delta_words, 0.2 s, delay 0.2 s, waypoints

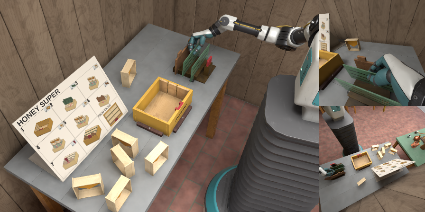R 179 1052 1281, -34 76 -55, -88 -5 47, 0, tips 15 40 124, 21 53 126, 4 53 124, -13 52 122, -28 51 109. Base. Camera 1163, 0 76 65, 100 0 0

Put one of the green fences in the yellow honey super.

R left 20 up 46 near 26 tipaway 0t502519492i499489495m500497499r501496498l501498499
